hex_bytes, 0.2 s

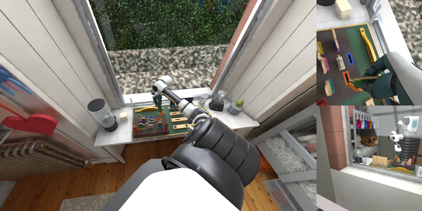R 3 639 539, 21 92 -33, -69 38 62, 1, tips 15 38 124, 23 54 125, 6 54 125, -10 43 56, -22 42 51. Base. Head -47 49. Camera 1547, 0 76 65, 100 0 0

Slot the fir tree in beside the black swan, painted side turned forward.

7FE8098157FD812826FFF800800800800800800800800800800800800800800800800800800800800
